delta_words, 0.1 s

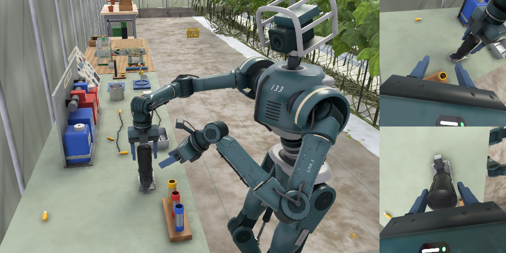R -175 665 1170, 0 100 1, 99 0 16, 70. L -74 582 1002, -73 62 30, 38 0 93, 64. Base. Camera 792, 0 42 91, 100 0 0

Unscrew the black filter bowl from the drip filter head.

R right 0 close 28 L right 0 tipaway 0
